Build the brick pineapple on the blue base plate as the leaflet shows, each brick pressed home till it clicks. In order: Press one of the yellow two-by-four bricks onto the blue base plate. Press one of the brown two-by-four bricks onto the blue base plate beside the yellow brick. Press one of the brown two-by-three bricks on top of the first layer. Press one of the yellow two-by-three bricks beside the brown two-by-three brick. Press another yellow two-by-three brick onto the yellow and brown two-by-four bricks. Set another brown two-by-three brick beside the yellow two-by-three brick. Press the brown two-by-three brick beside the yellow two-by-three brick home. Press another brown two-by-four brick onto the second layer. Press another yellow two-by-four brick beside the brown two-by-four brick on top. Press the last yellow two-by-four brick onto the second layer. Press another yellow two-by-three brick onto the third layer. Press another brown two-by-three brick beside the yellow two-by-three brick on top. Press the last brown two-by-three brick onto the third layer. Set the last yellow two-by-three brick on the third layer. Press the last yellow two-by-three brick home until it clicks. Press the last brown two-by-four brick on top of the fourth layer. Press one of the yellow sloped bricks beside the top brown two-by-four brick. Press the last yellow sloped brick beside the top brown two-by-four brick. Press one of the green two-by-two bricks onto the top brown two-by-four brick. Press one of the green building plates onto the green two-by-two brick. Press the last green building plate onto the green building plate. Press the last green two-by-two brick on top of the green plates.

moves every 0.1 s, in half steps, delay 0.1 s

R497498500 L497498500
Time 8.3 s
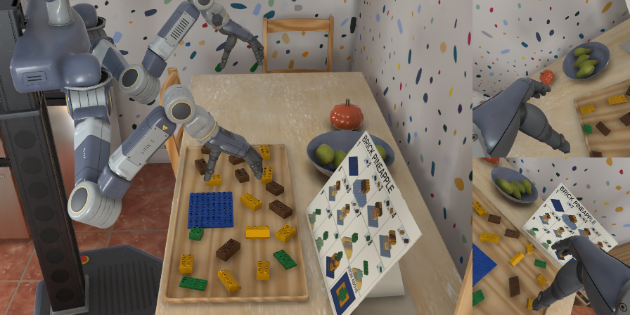C532 R495684524500600500597500522096t515488623i521606624m504606625r487607622l472604602e418686498 L502664643500600500403500477096t515512623i521394624m504394625r487393622l472396602e429665610

B499496497
B498487490
B495475482
R497502493 B493463473
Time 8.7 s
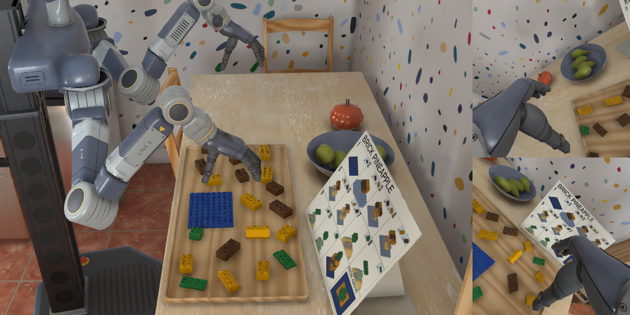C532 R494683519500600499598500521096t515488623i521606624m504606625r487607622l472604602e417686495 L503664638500600500402500479096t515512623i521394624m504394625r487393622l472396602e429664607

L497498490 B491454467
B489449463
B488448462
B489451463
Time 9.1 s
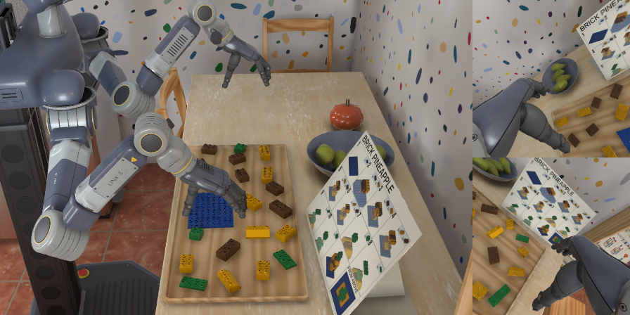C532 R482684480500600500600500509096t515488623i521606624m504606625r487607622l472604602e401686466 L505664597500600500400500491096t515512623i521394624m504394625r487393622l472396602e428664575

B491456467
B493464474
B495475482
B498488491
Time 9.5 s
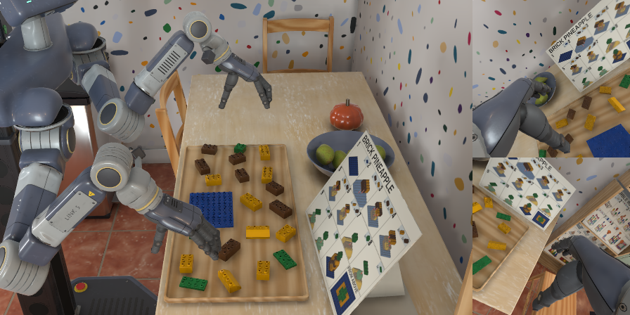C532 R471684457500600501600500501096t515488623i521606624m504606625r487607622l472604602e392686450 L504664572500600501400500499096t515512623i521394624m504394625r487393622l472396602e426664557

hold
hold
hold
hold
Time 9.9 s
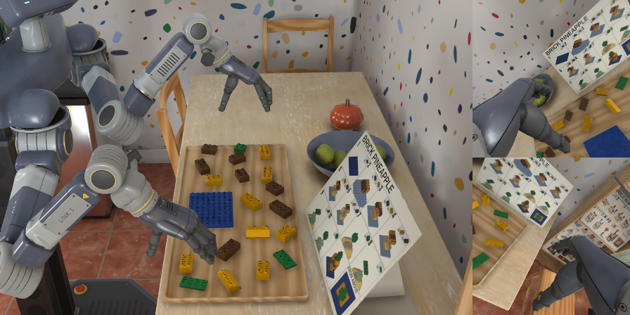C532 R470683456500600500600500501096t515488623i521606624m504606625r487607622l472604602e389686447 L504664571500600500400500499096t515512623i521394624m504394625r487393622l472396602e425664554

hold
hold
hold
hold
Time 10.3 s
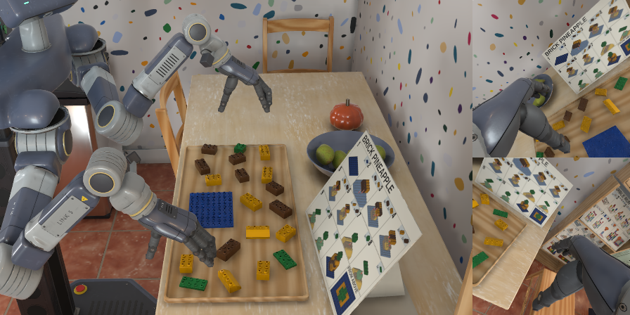C532 R470684454500600500600500500096t515488623i521606624m504606625r487607622l472604602e389686447 L504664569500600500400500500096t515512623i521394624m504394625r487393622l472396602e425664553

hold
hold
hold
Li501500500r500513502l500503502
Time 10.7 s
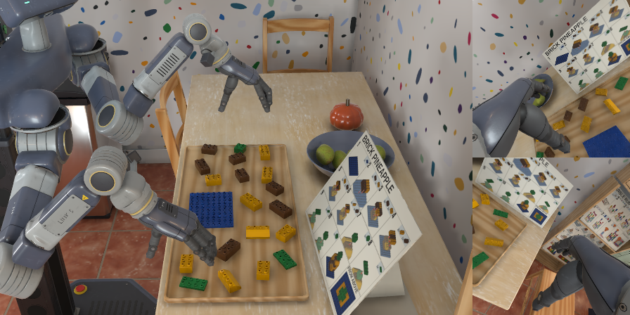C532 R470684455500600500600500500096t515488623i521606624m504606625r487607622l472604602e389686447 L504664570500600500400500500096t515512623i521394624m504394625r487393622l472396602e425664553

Li502500500m501500500r500540494l502524507
Li502500500m502500500r502561468l506556494
Lr503549450l507560465
Lr502523458l504536454
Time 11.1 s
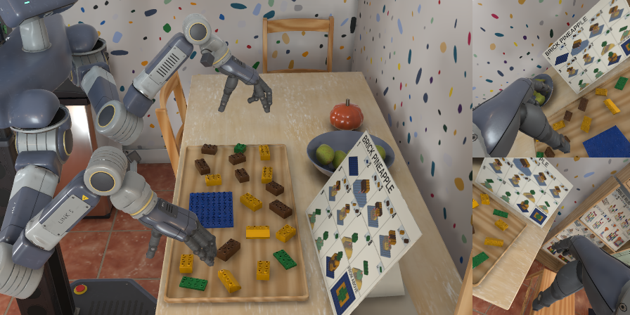C532 R470684455500600500600500500096t515488623i521606624m504606625r487607622l472604602e389686447 L504664570500600500400500500096t515512623i523395624m505394625r488449602l476441604e425664553

Lr501504480l501507468
Ll500499487
Lr500500495l501499495
Lr500499495
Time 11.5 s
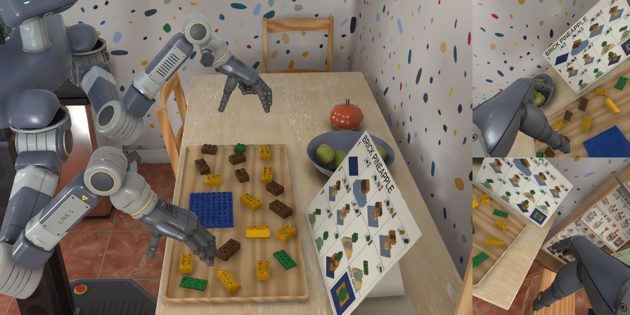C532 R470684455500600500600500500096t515488623i521606624m504606625r487607622l472604602e389686447 L504664570500600500400500500096t515512623i523394624m506394625r490460571l479461562e425664553

Ri501500500r500487501l500497502 Lr500500498
Ri502500500m501500500r500460494l502476507 Lr500500499
Ri502500500m502500500r502440468l506444494 Lr500500499
Rm502500500r503451451l507440465
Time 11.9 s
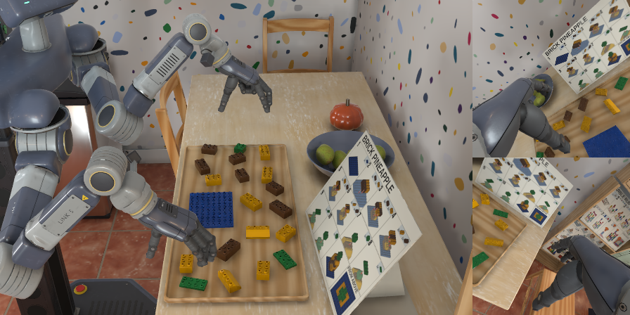C532 R470684455500600500600500500096t515488623i523605624m505606625r487562612l474574609e389686447 L504664570500600500400500500096t515512623i523394624m506394625r490460567l479461560e425664553

Rr503478455l504464454
Rl501493468
Rl500501487
Rr500500497
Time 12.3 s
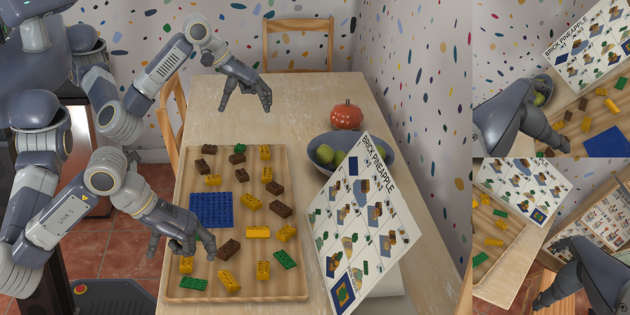C532 R470684455500600500600500500096t515488623i523606624m506606625r490540568l478539563e389686447 L504664570500600500400500500096t515512623i523394624m506394625r490460566l479461560e425664553

Rl501500497 L498498503
L500498507501498498500
L503494517503496495500
L504492525506494495500e513514509
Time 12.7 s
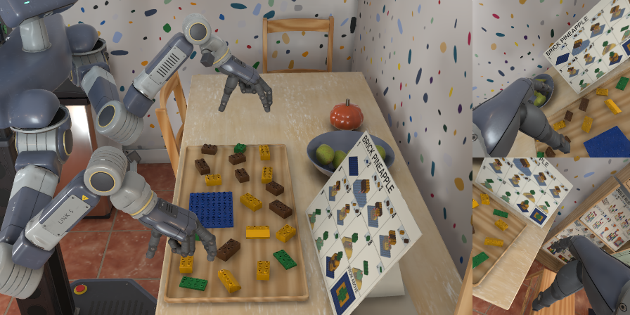C532 R470684455500600500600500500096t515488623i523606624m506606625r490540566l479539560e389686447 L504664571501600501400501499096t515512623i523394624m506394625r490460566l479461560e425665554

L509490533507494493500e520518514
L510488541510492490500e522522518
L508484547514490488500e522528521
L509482553515488486500e524532524
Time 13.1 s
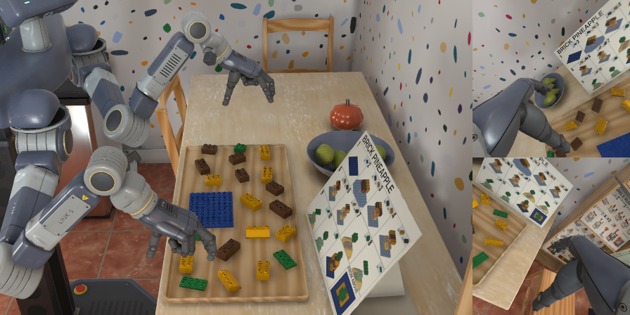C532 R470684455500600500600500500096t515488623i523606624m506606625r490540566l479539560e389686447 L507661578507599508401508493096t515512623i523394624m506394625r490460566l479461560e429668556

L510480556518488485500e530536531
L507478559521488483500e532536535
L505476562523486482500e531540539
L502476563525486481500e531542546
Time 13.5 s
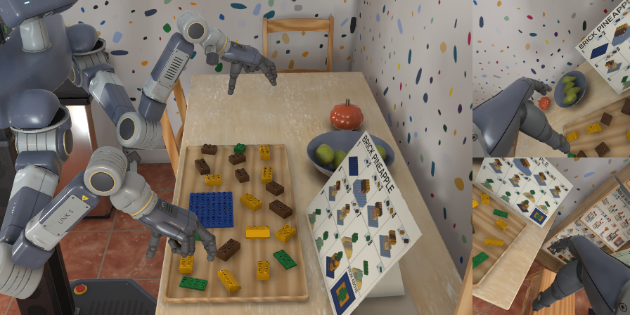C532 R470684455500600500600500500096t515488623i523606624m506606625r490540566l479539560e389686447 L510656593519595526404523485096t515512623i523394624m506394625r490460566l479461560e437678565

L499476560527488482500e529546552
L496478558530488482500e527548558
L492482553533490484500e526550564
L489486546535492485500e521552568
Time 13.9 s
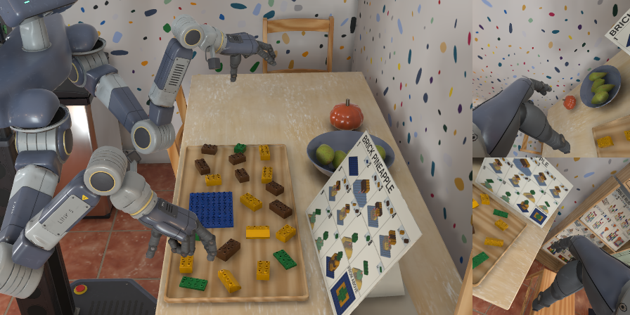C532 R470684455500600500600500500096t515488623i523606624m506606625r490540566l479539560e389686447 L510651606528583548409539484096t515512623i523394624m506394625r490460566l479461560e443688577

L490490539536494486500e515552572
L489498534537496489500e509552577
L487508525537498492500e502552580
L487518518538502495500e493552583
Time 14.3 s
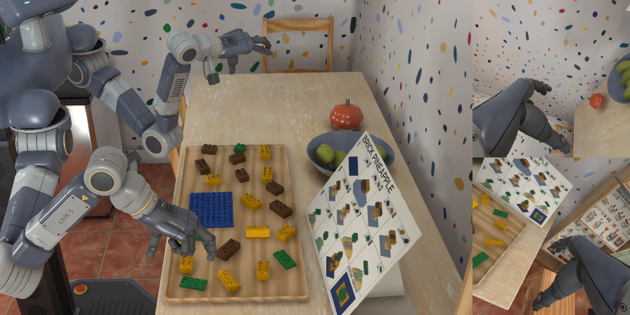C532 R470684455500600500600500500096t515488623i523606624m506606625r490540566l479539560e389686447 L508649613532566568413549492096t515512623i523394624m506394625r490460566l479461560e445697590

L494530508536510498500e486548586
L507544493529522504500e482544588
L524558476519536508500e482536585
L536564462505546511500e484524575
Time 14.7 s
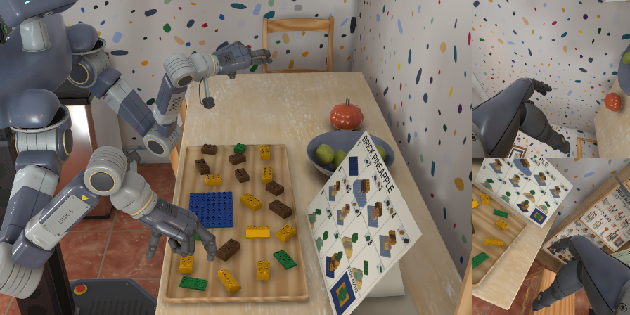C532 R470684455500600500600500500096t515488623i523606624m506606625r490540566l479539560e389686447 L509657613541548578414549515096t515512623i523394624m506394625r490460566l479461560e443708608

L538558453491548513500e490512559
L533548450482546515500e495502545
L527540448476546513500e498500540
L518534447474544513500e498500538
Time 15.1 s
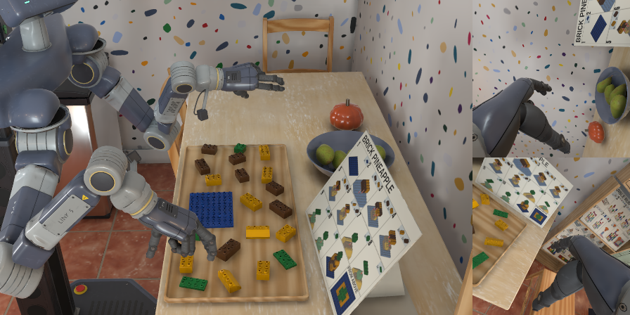C532 R470684455500600500600500500096t515488623i523606624m506606625r490540566l479539560e389686447 L518669601560557557420543542096t515512623i523394624m506394625r490460566l479461560e440711622

L509526445469542513500e499496536
L501520447466542513500e498496538
L493516451465540512500e495496538
L484510457464536514500e494496540
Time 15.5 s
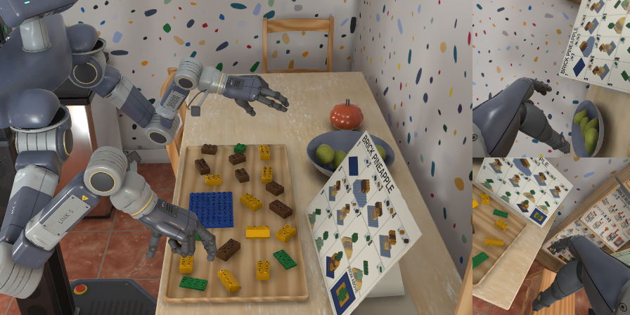C532 R470684455500600500600500500096t515488623i523606624m506606625r490540566l479539560e389686447 L520677588566572522431546556096t515512623i523394624m506394625r490460566l479461560e440711630

L479508468463530518500e493496541
L473512486463524521500e487496547
L474520513466516525500e477498557
L476534544473504528500e469498561
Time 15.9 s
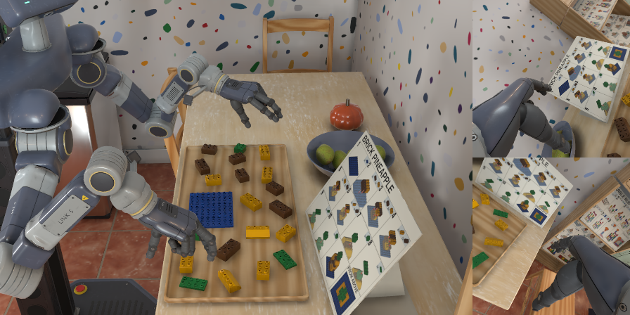C532 R470684455500600500600500500096t515488623i523606624m506606625r490540566l479539560e389686447 L514682582553583486435551556096t515512623i523394624m506394625r490460566l479461560e436710643

L479546571485490528500e463498560
L481554589494480530500e460498553
L481558597499474529500e459498547
L477558599505472528500e460500543
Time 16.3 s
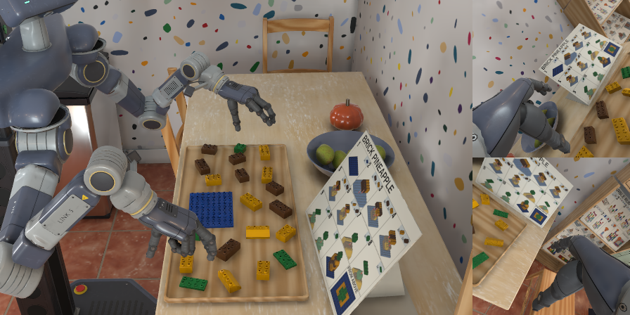C532 R470684455500600500600500500096t515488623i523606624m506606625r490540566l479539560e389686447 L510692597538591485420541545096t515512623i523394624m506394625r490460566l479461560e429710652

L474554596506472526500e459498537
L470550591506472523500e460498533
L469548583504474522500e460498528
L465544573504476522500e464498524
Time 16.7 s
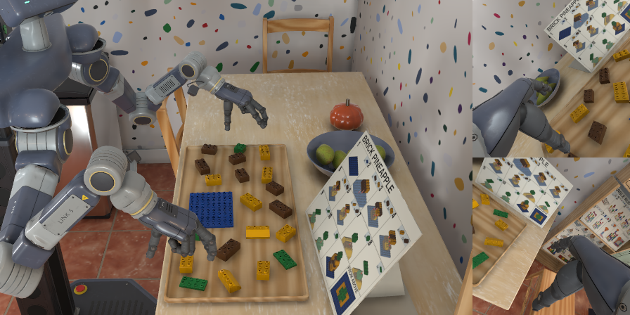C532 R470684455500600500600500500096t515488623i523606624m506606625r490540566l479539560e389686447 L503705620521598495406522525096t515512623i523394624m506394625r490460566l479461560e417711662

L464538568503478520500e466498520
L466532559503478517500e469500517
L467528550501480516500e474498513
L470524543501484513500e476498513
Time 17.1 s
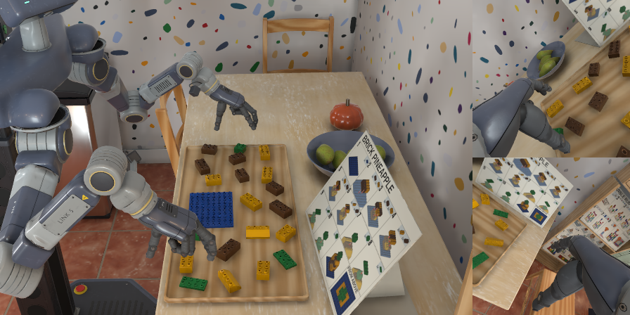C532 R470684455500600500600500500096t515488623i523606624m506606625r490540566l479539560e389686447 L496712632510600499401510511096t515512623i523394624m506394625r490460566l479461560e411711665

L474520538502486511500e480498511
L477514530500488510500e485498507
L482510522500492507500e488498504
L487508515501494506500e492498504
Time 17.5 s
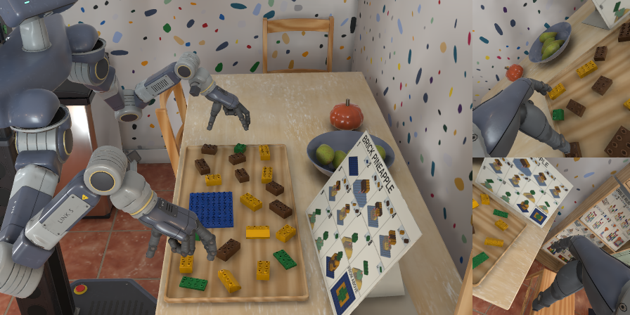C532 R470684455500600500600500500096t515488623i523606624m506606625r490540566l479539560e389686447 L490717639501600500400501501096t515512623i523394624m506394625r490460566l479461560e405711667

L491504509
hold
L499500502
hold
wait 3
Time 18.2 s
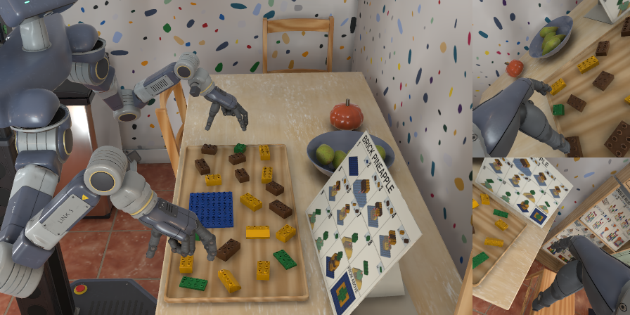C532 R470684455500600500600500500096t515488623i523606624m506606625r490540566l479539560e389686447 L489718641500600500400500499096t515512623i523394624m506394625r490460566l479461560e405711667

L497498500
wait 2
R501500513500488500500t500503501i500494501m500497500 L514498500500498500500t500497501i500506501m500503500
R506504529500472500500t500510501i500492501m500490500 L535500503500496500500t500489501i500515501m500512500
R517522559500460500500t500508501i501493500m500495500 L557514503500496500500t500488501i501514501m500512500
R526542584500456500500t500506500i501496500m500495500 L572530502t500488500i501511500m500512500
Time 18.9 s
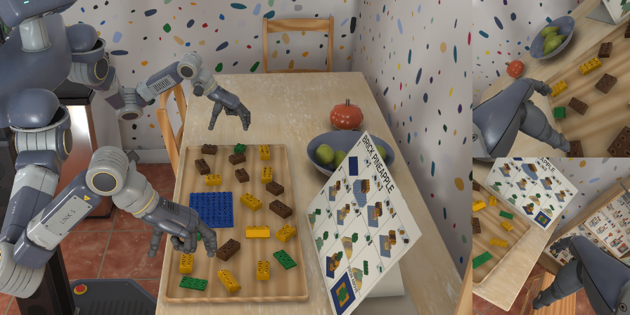C532 R471685459500600500599500514089t515495624i523598625m506600625r490540566l479539560e392688447 L494718641500600500400500498086t515505625i523406626m506402625r490460566l479461560e410709668

R529556598500456500500t500504501e531534519 L579540502498496499500t500489500i500511500m500512500
R530564604501460498500t500513501i499493501m500492500r500500498l500500498e530536523 L579546502t500487500i500510500m500512500
R528568603501464498500t499500500i499500500m500498500r499500500l499500500e532540527 L569548502501496498500t500494500i500504500m500505500
R526572602501466498500t500496499i500502500r500500501l500500501e533538530 L558548501t500496500i500502500m500505500
